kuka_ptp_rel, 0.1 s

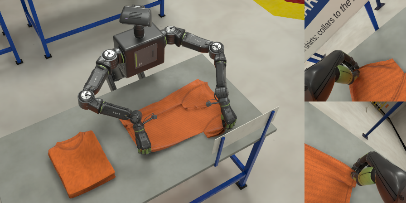R joints 84 54 -95 99 51 -61 66, 568 -270 45, 0 0 -100, 99 -14 0, 0, tips 17 45 122, 21 58 126, 4 54 124, -13 51 122, -27 53 109. L joints 92 33 -106 68 -107 46 -138, 671 213 55, -1 -1 -100, -100 6 1, 0, tips 17 -45 122, 21 -58 126, 4 -55 125, -13 -51 122, -27 -53 109. Torso joints 354. Base. Camera 1489 -751 1721, -56 32 -77, 51 86 -1

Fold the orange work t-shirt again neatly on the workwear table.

R: PTP_REL {A1 1.89, A2 0.13, A3 -1.64, A4 0.60, A5 0.81, A6 0.00, A7 0.52}
L: PTP_REL {A1 1.13, A2 0.94, A3 0.04, A4 1.95, A5 -0.07, A6 1.05, A7 0.68}
